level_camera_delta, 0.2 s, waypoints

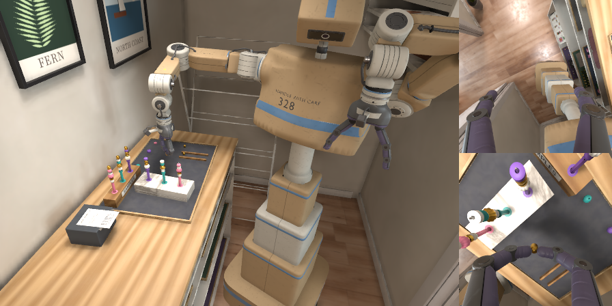R -243 669 1014, -1 100 0, -55 -1 83, 7, tips 0 -14 130, 0 10 131. L 340 388 612, 0 100 0, -82 0 57, 126, tips 0 75 146, 0 -74 147. Base. Camera 806, 2 54 84, 100 -4 0

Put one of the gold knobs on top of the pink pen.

R532474451500482499493t500503498i500495498 L500500500500500500500 B500500500
